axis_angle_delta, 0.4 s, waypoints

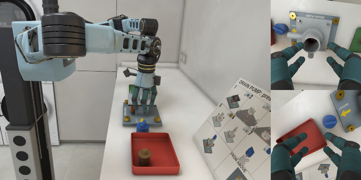R 443 -229 156, -1 2 -100, 49 87 1, 36, tips 18 -26 131, 19 26 131, -19 25 131, -19 -26 131. L 460 14 210, -3 0 -100, -11 99 0, 51, tips 19 34 131, 19 -34 131, -19 -33 131, -19 34 131. Base. Camera 377 -920 463, 4 94 -34, 100 -3 4

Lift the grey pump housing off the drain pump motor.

right position: 0.6 -0.8 0.9; rotation: -0.14 -0.12 0.98 9.9; gripper: 3.6; index: 0.0 0.1 0.0; middle: 0.0 0.0 0.0; ring: 0.0 0.0 0.0
left position: -1.0 -1.4 -0.2; rotation: -0.01 -0.23 -0.97 5.9; gripper: 5.2; index: 0.0 0.0 0.0; middle: 0.0 0.0 0.0; ring: 0.0 0.0 0.0
base: 0.0 0.0 0.0
